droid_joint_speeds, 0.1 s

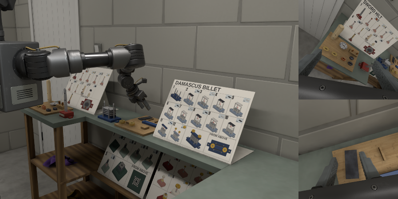R joints 96 38 -111 95 -63 -33 -21, 669 -344 901, 58 -21 -79, -29 -96 4, 47. L joints 34 147 -40 144 -5 12 -32, 351 426 1175, 73 -23 -64, 2 -93 36, 110. Torso joints 697. Base. Camera -618 -1226 1306, 81 54 -23, 56 -83 1

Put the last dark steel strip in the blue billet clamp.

[-0.16, -0.30, -0.04, -0.16, -0.41, -0.36, 0.85, 0.57, 0.00, 0.00, 0.00, 0.00, 0.00, 0.00, 0.00, 0.00, 0.000, 0.000, 0.000, 0.00]
